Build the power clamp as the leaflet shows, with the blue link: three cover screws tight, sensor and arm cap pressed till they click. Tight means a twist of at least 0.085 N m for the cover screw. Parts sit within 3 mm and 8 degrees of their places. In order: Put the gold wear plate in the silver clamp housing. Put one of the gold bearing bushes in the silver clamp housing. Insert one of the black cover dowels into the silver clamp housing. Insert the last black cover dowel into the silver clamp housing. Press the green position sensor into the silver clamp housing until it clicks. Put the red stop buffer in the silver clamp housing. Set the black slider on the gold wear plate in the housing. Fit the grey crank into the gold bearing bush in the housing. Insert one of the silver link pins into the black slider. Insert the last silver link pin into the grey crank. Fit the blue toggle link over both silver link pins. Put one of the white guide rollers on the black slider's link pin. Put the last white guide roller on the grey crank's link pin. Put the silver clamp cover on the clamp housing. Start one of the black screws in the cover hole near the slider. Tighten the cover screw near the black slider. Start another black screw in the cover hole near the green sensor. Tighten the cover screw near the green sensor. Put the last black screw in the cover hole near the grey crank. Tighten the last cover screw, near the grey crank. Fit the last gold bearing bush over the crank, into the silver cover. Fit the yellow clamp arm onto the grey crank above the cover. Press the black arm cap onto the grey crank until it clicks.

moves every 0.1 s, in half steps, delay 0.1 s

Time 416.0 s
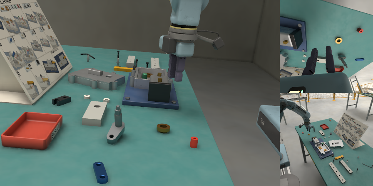C518 R530550435500600500540500408023e587450463

R530536401500480500500
R529542404500480500500
R525548413500482500500
R520550432500486500500
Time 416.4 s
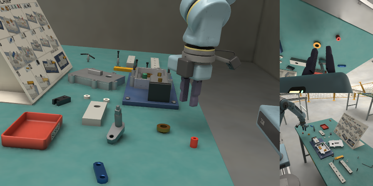C518 R536558413500600500554501416023e583454452

R514546457500490500500
R507536477
R502518492
hold
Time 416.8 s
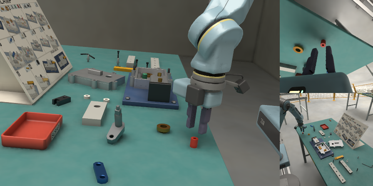C518 R539568403500600501560501420023e579459444

hold
hold
R498512501
R498524504
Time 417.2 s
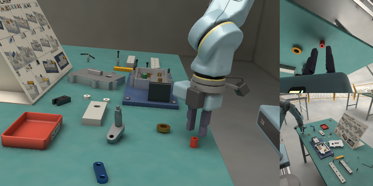C518 R539568402500600501560501420023e578460443

R498526504499498498500
R498522504
R499512503
hold
